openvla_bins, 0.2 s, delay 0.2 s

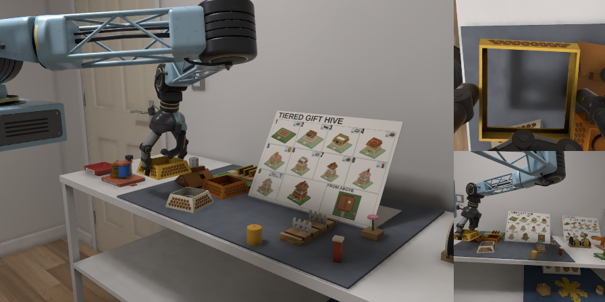R -205 28 1370, -15 90 42, 75 -17 64, 110, tips 0 -69 176, 30 87 178, 0 64 180, -30 -25 119. Camera 443, -2 -98 -22

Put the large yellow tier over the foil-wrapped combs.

148 121 137 128 155 134 159 128 128 128 128 128 128 128 128 128 128 128 128
